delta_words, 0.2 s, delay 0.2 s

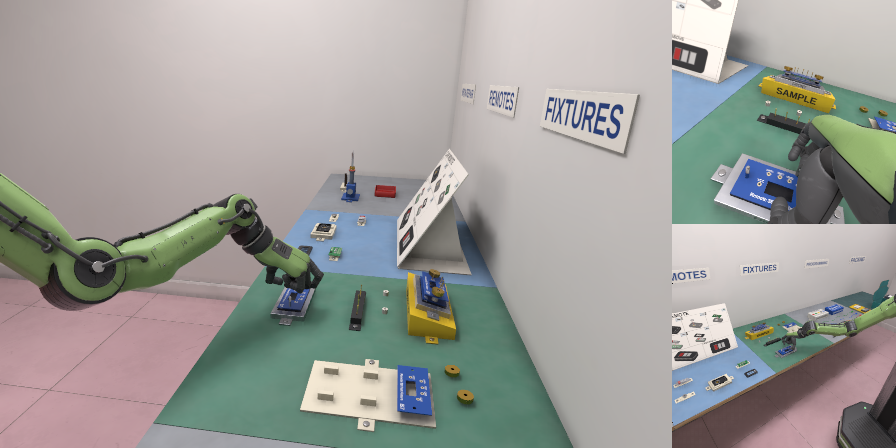R -74 435 871, 4 94 35, 98 2 -18, 31, tips 15 16 107, 16 79 108, 6 44 74, -10 40 65. Base. Camera 475, 1 31 95, 100 -4 0

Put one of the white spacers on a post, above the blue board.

R right 15 up 51 near 38 tipnear 8 cw 5 tipleft 1 open 1t500500500i500500500m500500500r500500500 B500500500
